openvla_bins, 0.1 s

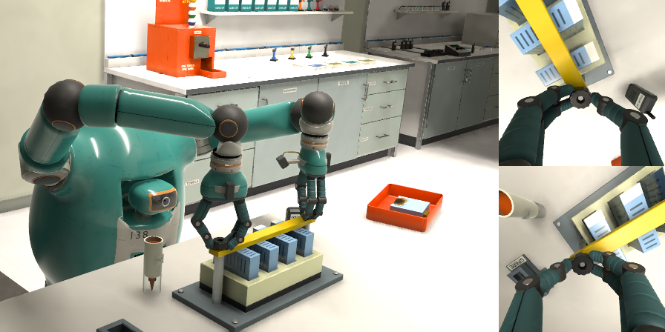R -57 145 1300, -8 95 30, 95 -2 31, 22, tips 0 -21 145, 12 18 146, -12 19 146. L 129 98 1495, -7 95 30, -30 -31 90, 22, tips 0 20 145, 12 -19 146, -12 -19 146. Base. Camera 676, 7 -95 -30

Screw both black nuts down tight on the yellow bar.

127 128 129 128 128 128 16 128 114 135 128 138 133 128 138 132 129 128 129 128 128 128 15 128 142 136 128 118 132 128 118 134 128 128 128
